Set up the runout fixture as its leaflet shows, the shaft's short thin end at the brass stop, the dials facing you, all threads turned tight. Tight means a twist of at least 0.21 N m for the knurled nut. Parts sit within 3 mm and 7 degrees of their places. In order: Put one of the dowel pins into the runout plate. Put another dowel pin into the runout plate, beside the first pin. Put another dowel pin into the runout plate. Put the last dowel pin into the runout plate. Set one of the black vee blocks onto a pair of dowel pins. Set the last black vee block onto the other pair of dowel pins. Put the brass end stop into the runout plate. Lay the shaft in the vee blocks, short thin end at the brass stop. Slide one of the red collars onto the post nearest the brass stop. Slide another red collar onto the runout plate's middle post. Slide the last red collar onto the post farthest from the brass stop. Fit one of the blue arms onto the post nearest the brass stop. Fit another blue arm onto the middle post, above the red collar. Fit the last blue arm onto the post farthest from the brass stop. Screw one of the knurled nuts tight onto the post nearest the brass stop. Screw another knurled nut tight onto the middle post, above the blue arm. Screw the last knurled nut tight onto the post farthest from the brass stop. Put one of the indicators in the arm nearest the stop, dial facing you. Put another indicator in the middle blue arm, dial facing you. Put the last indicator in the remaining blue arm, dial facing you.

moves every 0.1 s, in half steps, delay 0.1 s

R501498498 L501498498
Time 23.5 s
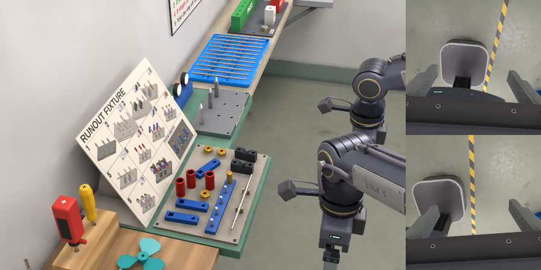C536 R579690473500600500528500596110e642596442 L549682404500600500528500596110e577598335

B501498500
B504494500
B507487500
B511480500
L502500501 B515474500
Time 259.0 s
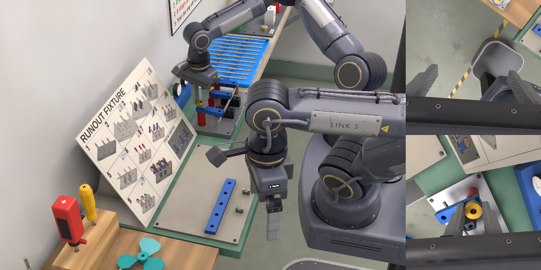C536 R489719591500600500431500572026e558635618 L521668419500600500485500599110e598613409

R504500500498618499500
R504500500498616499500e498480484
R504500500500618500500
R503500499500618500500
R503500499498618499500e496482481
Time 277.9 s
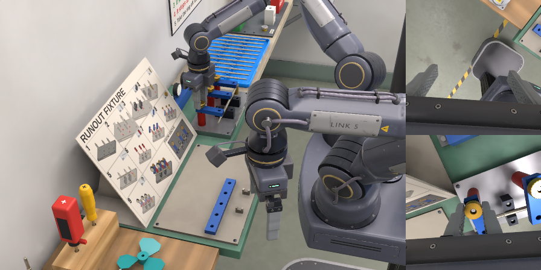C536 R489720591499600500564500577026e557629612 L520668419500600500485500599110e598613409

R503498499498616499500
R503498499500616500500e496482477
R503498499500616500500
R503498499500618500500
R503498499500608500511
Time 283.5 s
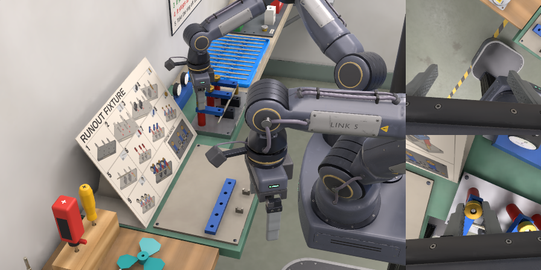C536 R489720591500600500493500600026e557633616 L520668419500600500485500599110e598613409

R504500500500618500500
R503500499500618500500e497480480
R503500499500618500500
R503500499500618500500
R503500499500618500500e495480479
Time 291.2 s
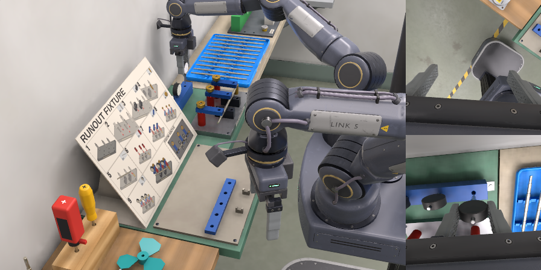C536 R475713641500600500530500595043e549648618 L520668419500600500485500599110e598613409

R573432477e578430515
R593456470e594430517
R603474467e598432508
R601482466e594436496
R594486468e584444488
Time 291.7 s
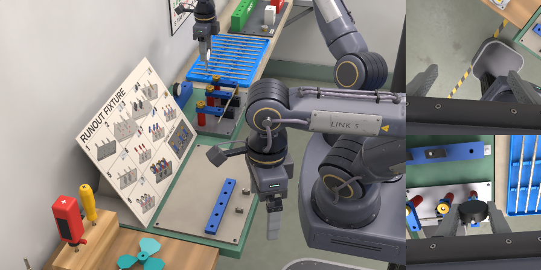C536 R494700634500600500530500595043e570628620 L521668419500600500485500599110e598613409

R587490469
R571504476
R555518481498500499500
R530526488
R514526497
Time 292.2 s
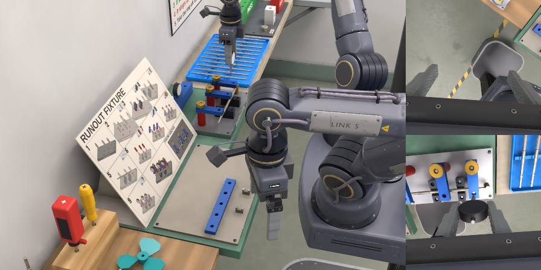C536 R515701626500600499530501595043e588617616 L521668419500600500485500599110e598613409

R504516500
hold
hold
hold
R503508499
R503518499
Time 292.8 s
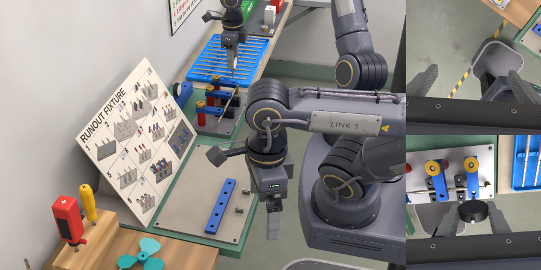C536 R516704626500600499530501595043e588617616 L521668419500600500485500599110e598613409

R503526499
R503528499
R500524500
R500520500
R503520499
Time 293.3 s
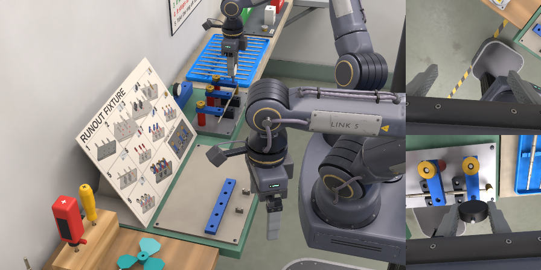C536 R516711626500600499530501595043e587619618 L521668419500600500485500599110e598613409

R503520499
R502518501e500514511
R500514500e500514511
Re500506504
R501502498
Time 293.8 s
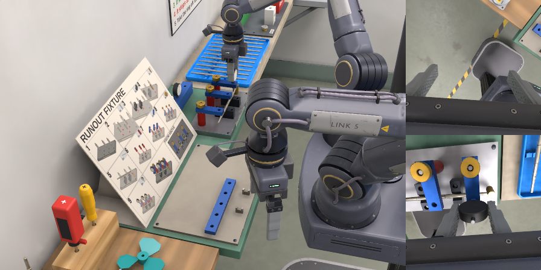C536 R516716626500600499530501595043e586622620 L521668419500600500485500599110e598613409

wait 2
R503500499
R503500499497500501510
hold
R500500500500500500500
hold
R501496498
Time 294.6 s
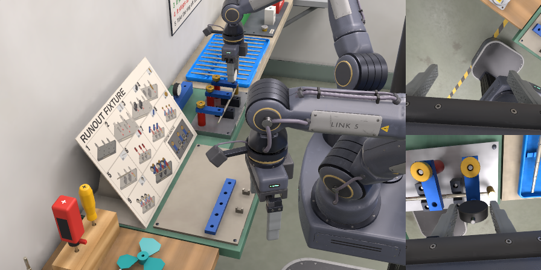C536 R516716626500600498530502595051e586623620 L521668419500600500485500599110e598613409

R503486499
R503472499
R502454501
R500440500
R490442498
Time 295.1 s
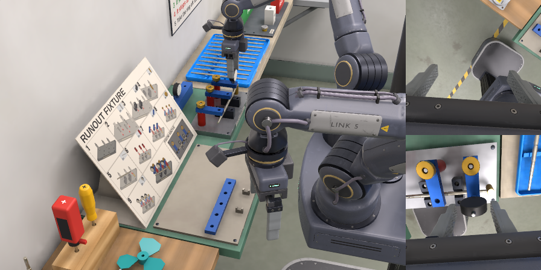C536 R516711626500600499530501595053e587620619 L521668419500600500485500599110e598613409

R475452497
R457476496
R442496495
R425508494
R409512492
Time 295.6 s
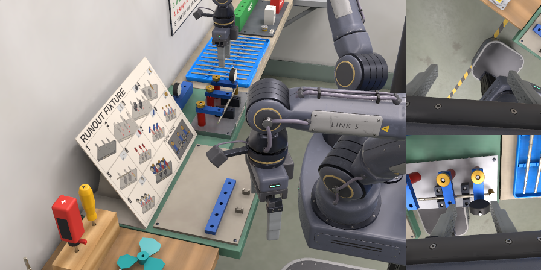C536 R507701626500600498530502595053e582620618 L521668419500600500485500599110e598613409

R400516491502500501500e411554504
R399516491e407558496
R403514490502500501500e410556484
R411514491e414552473
R426518493e427548472
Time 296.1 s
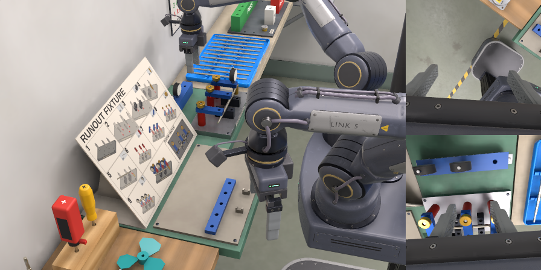C536 R481705624500600499530501595053e558635617 L520668419500600500485500599110e598613409

R448520495e447538477
R469522497e468528488
R487522499e486518497
R497514501e497510501
R502504501502500501500
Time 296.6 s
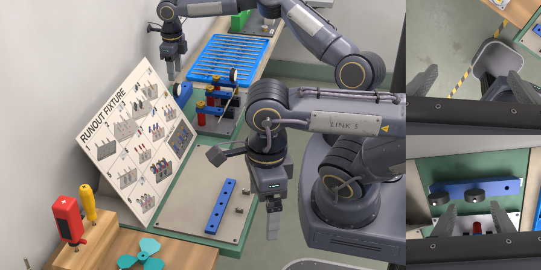C536 R468711623500600499530501595053e545644613 L520668419500600500485500599110e598613409

hold
hold
R504508501
R506520502
R506536502
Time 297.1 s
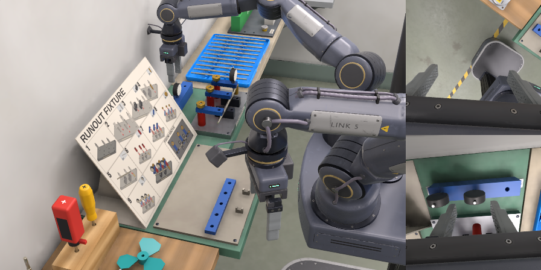C536 R468712623500600500530500595053e545644613 L521668419500600500485500599110e598613409

R504546501
R500548500
R500540500
R502528501
R503518499
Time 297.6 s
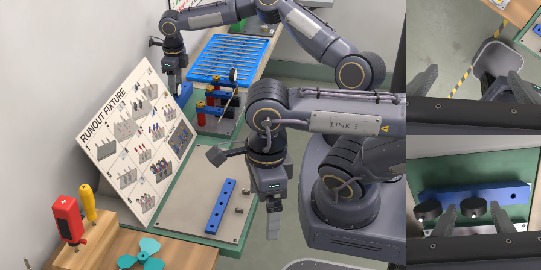C536 R468724623500600500530500595053e544649614 L520668419500600500485500599110e598613409

R503510499
R502502501
hold
R502498501500500500460
R503498499500500500460
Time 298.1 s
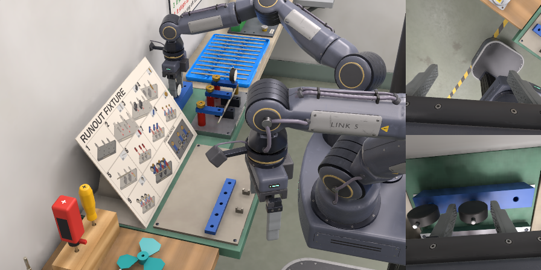C536 R468727624500600500530500595053e544650615 L521668419500600500485500599110e598613409

R503498499500500500460
hold
hold
R502498501499500502490
R502498501499500502490
R502498501500500500490
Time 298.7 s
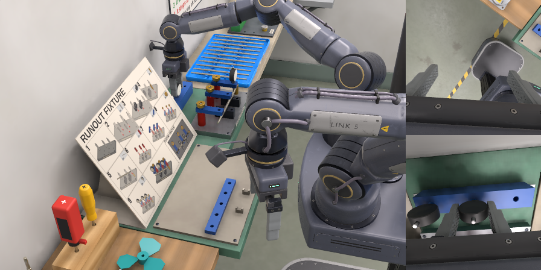C536 R469727624500600500530500595043e544650615 L521668419500600500485500599110e598613409

R501498498
hold
hold
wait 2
R502486501
R502468501
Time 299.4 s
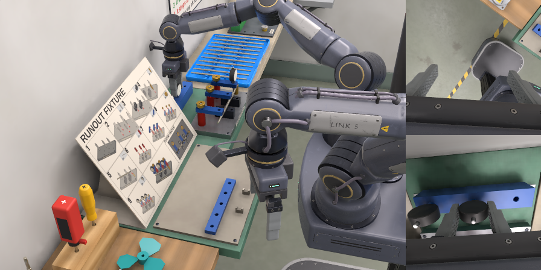C536 R469726623500600500530500595043e544650615 L521668419500600500485500599110e598613409

R503440499
R508420497e514468497
R527410491
R551414485
R575434478
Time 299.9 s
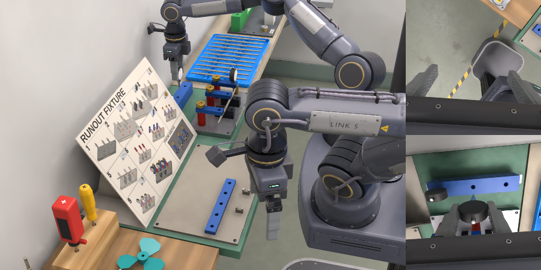C536 R472708622500600500530500595043e548642614 L520668419500600500485500599110e598613409

R591458471
R603474467
R603482467e589444502
R598486469e583450496
R586490471e573456490
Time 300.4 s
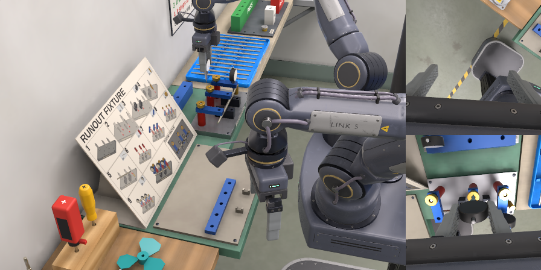C536 R494699615499600500530500595043e571623616 L521668419500600500485500599110e598613409

R569504477
R554518482
R531526491
R512526496
R504518500
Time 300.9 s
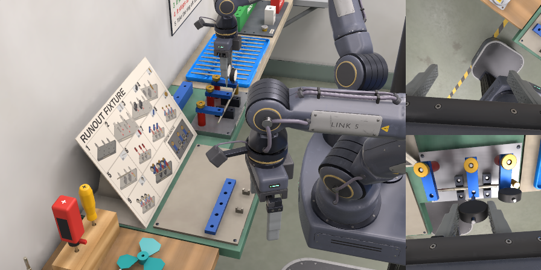C536 R510703609500600500530500595043e583615613 L521668419500600500485500599110e598613409

hold
hold
hold
R501506498
R501516498
R503526499
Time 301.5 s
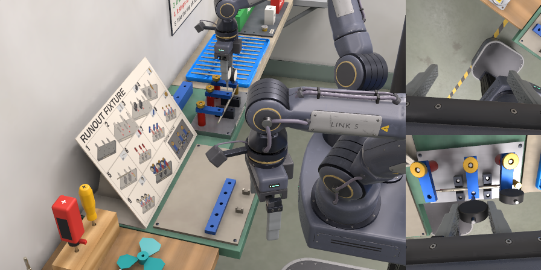C536 R511705609500600500530500595043e583616614 L521668419500600500485500599110e598613409

R503528499502502501500
R502526501
R500520500500500500500
R503520499
R503518499
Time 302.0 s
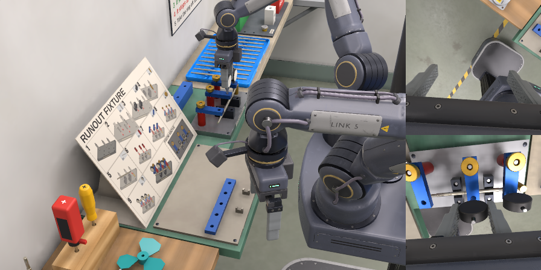C536 R511712609500600500531500595043e580619616 L521668419500600500485500599110e598613409

R503516499
R500514500
R500508500
hold
hold
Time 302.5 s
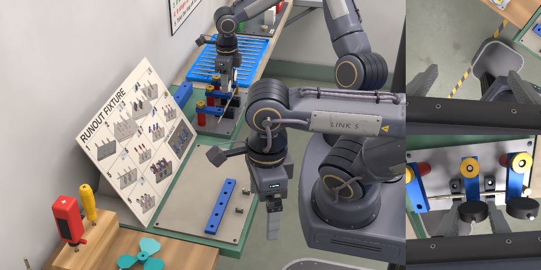C536 R511716609500600500531500595043e579620617 L521668419500600500485500599110e598613409

hold
R503500499500500500510
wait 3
R500498500
hold
R502496501
